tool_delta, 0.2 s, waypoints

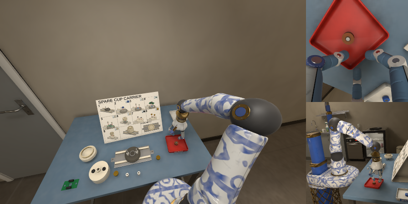R 167 625 457, 0 100 0, -32 0 95, 35, tips 0 -26 146, 22 13 146, -22 13 146. Base. Camera 679, 0 60 80, 100 0 0

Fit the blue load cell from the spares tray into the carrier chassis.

R472548503499500484501i500500500m500500500 B500500500
